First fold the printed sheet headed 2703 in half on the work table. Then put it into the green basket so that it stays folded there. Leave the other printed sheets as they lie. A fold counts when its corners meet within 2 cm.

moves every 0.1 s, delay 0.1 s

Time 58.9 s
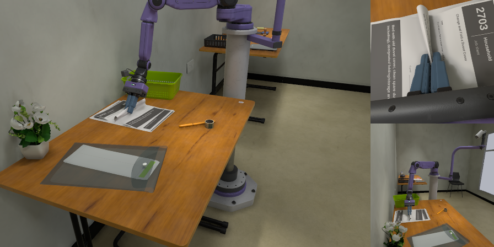C527 R440627523472576441410500543006e473519559

R499470500
R499458500
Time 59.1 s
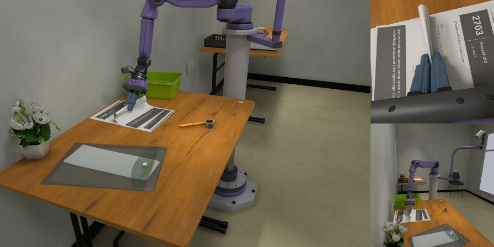C527 R440623523472576441410500543006e473516559

R500452499
R502452498
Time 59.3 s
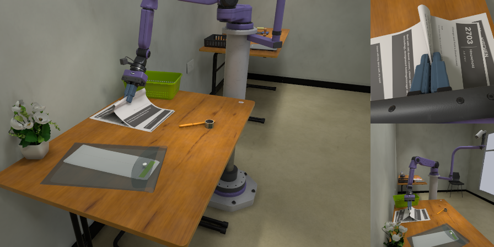C527 R440612523472576441410500543006e474507559

R507458494499499498500
R514467488498498495500
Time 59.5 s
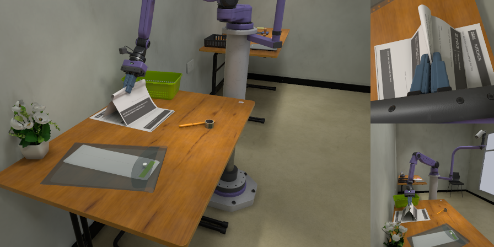C527 R441602523472576441410500543006e476496559

R526481477496497491500
R538492467495496488500
